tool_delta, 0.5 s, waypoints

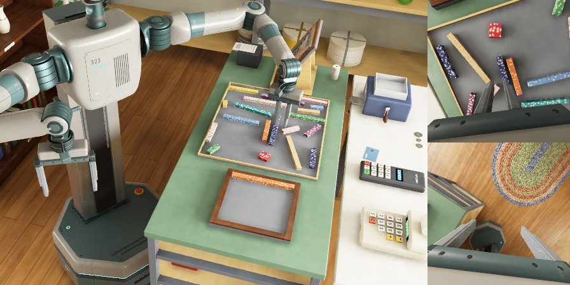R -374 1070 1042, -1 100 0, -98 0 -21, 128. L 334 1259 1643, 0 100 0, -92 0 39, 26. Base. Camera 1341, 3 64 77, 100 -4 0

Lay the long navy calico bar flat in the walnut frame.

R500500500 L477525531500500483500 B500500500
